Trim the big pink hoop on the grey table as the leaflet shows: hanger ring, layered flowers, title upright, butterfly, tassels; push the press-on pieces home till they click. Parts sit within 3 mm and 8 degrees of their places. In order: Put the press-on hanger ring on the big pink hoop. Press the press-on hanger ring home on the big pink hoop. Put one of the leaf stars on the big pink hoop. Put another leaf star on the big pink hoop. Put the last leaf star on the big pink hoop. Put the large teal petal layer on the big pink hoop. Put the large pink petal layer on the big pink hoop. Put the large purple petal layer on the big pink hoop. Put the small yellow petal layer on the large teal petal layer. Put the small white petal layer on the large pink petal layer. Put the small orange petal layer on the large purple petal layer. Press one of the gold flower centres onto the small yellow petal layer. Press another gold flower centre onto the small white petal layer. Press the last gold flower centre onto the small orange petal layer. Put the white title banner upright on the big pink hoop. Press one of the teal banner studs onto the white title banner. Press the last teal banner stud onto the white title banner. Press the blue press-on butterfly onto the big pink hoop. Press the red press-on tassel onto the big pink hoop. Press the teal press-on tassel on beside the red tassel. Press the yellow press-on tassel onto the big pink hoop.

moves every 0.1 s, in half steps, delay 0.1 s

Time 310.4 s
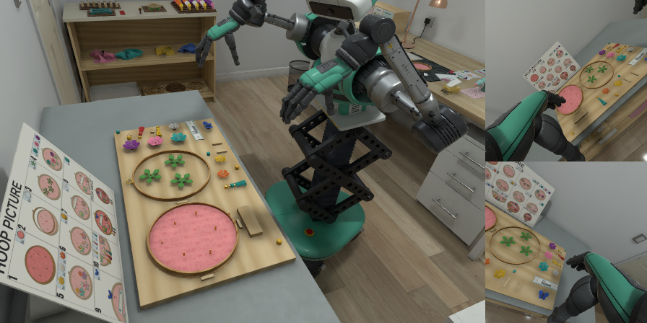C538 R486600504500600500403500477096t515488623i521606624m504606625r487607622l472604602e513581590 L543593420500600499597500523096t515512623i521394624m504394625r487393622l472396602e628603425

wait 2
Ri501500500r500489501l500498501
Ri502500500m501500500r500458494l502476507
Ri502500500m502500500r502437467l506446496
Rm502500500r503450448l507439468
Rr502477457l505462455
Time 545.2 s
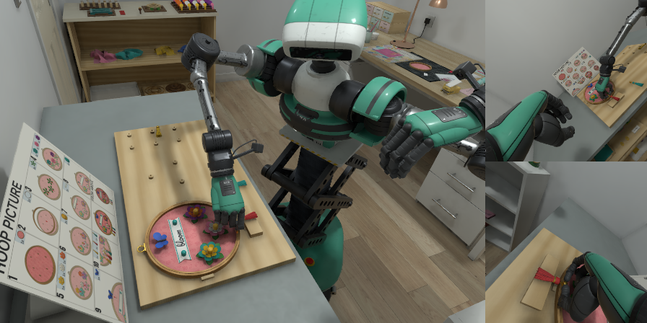C538 R504665394503600500530499404001t517534606i520556608m507545563r490543556l478542551e473590494 L574587365474597497596526514012t515467625i521440625m504440626r488439622l472437609e654608401

Rt500497500i500503500
Rt500496500i499507500m500499505r500499502l500499501
Rt501498500m500499506r500498506l501497503
Rm500500506r500499504l501497505
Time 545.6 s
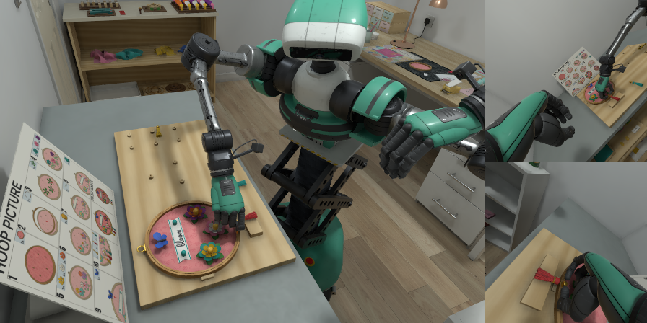C538 R504664394503600500530499404007t517530606i519560608m507545564r490543556l478542551e473590494 L574587365474597497596526514012t515467625i521440625m504440626r488439622l472437609e654608401

Ri499501500m500500506r500499503l501499505
Rm500499505r500498503l500500504
Rm500499504r500498504
Rl500500502
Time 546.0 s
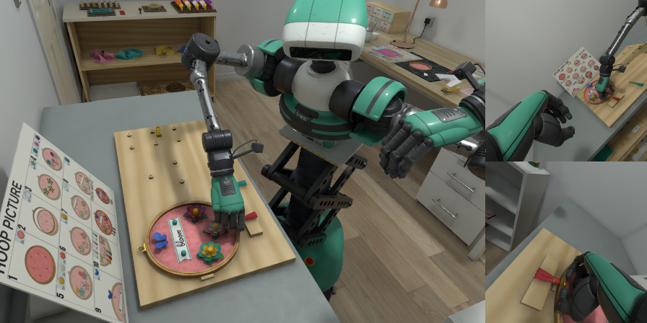C538 R504664394503600500530499404010t518529607i518564608m507544572r490540562l478539557e473590494 L574587365474597497596526514012t515467625i521440625m504440626r488439622l472437609e654608401

Rr500500502
R500496502r500501501l501500501
R499480506500502500500r500501501
R498464516500506500500r500501501
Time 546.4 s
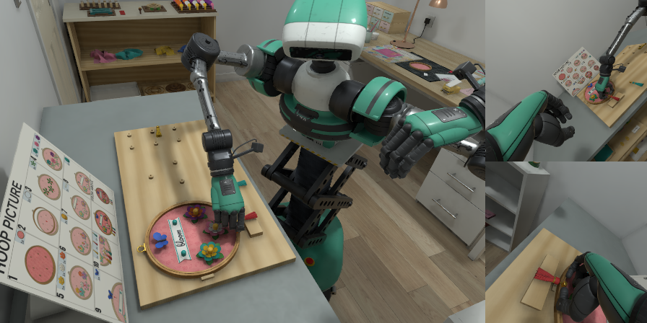C538 R503664394503600500529499404009t518529607i518564608m507544574r490540565l479539559e473590494 L574587365474597497596526514012t515467625i521440625m504440626r488439622l472437609e654608401

R492466546500518502500
R487478573501530502500
R483490589501536502500e510420567
R485496591502536500500e501446566
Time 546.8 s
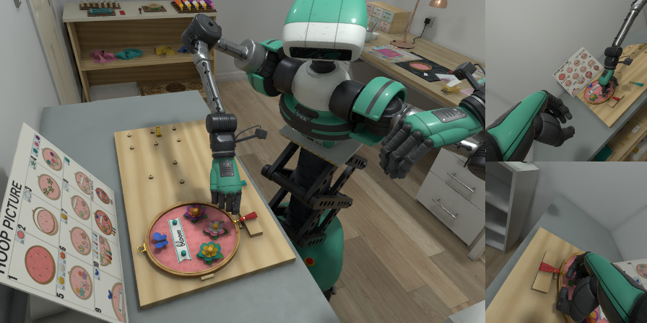C538 R501658405502600499514499401009t518529607i518564608m507544574r490540566l479539559e473579502 L574587365474597497596526514012t515467625i521440625m504440626r488439622l472437609e654608401

R485500591502536500500e483478572
R483500589503536503500e466508574
R485502581503532503500e462526569
R487504567501528502500e471524555
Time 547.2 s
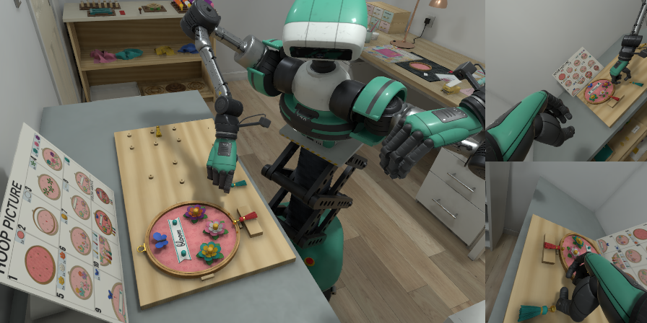C538 R498657424501600499488499401009t518529607i518564608m507544574r490540566l479539559e470573518 L574587365474597497596526514012t515467625i521440625m504440626r488439622l472437609e655608401

R493514544502518500500
R496518522502510500500
R498514508
hold
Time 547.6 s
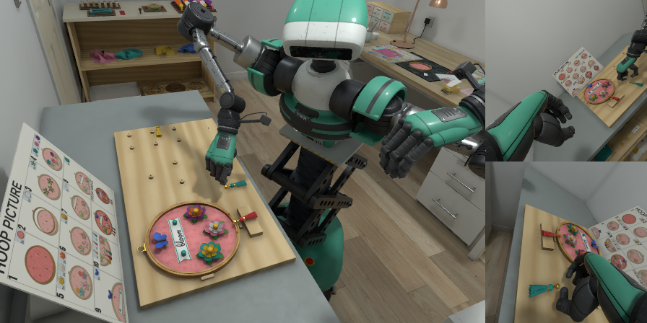C538 R496660432500600500476500403009t518529607i518564608m507544574r490540566l479539559e466576525 L574587365474597497596526514012t515467625i521440625m504440626r488439622l472437609e655607402

hold
hold
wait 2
R500516498
R501532496
